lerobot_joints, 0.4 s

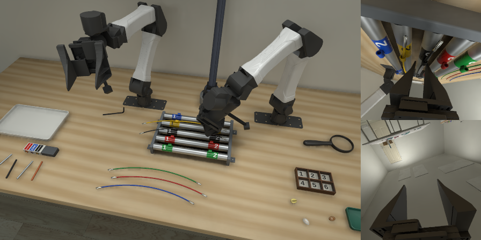R joints -17 -35 125 -7 62 6, 411 -321 362, 98 19 10, -19 98 6, 75. L joints 51 -1 124 31 68 -35, 236 19 55, -3 -55 -83, 100 -3 -2, 24. Camera 883 50 775, -68 -15 -71, -20 98 -1
{"right_j1.pos": -17.2, "right_j2.pos": -34.6, "right_j3.pos": 124.9, "right_j4.pos": -6.6, "right_j5.pos": 62.2, "right_j6.pos": 6.2, "right_grip.pos": 100, "left_j1.pos": 50.9, "left_j2.pos": -0.9, "left_j3.pos": 123.6, "left_j4.pos": 31.0, "left_j5.pos": 68.0, "left_j6.pos": -35.0, "left_grip.pos": 32}

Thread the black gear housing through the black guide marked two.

{"right_j1.pos": -17.2, "right_j2.pos": -34.6, "right_j3.pos": 124.9, "right_j4.pos": -6.6, "right_j5.pos": 62.2, "right_j6.pos": 6.2, "right_grip.pos": 100, "left_j1.pos": 50.9, "left_j2.pos": -1.0, "left_j3.pos": 123.6, "left_j4.pos": 31.4, "left_j5.pos": 68.3, "left_j6.pos": -35.0, "left_grip.pos": 32}
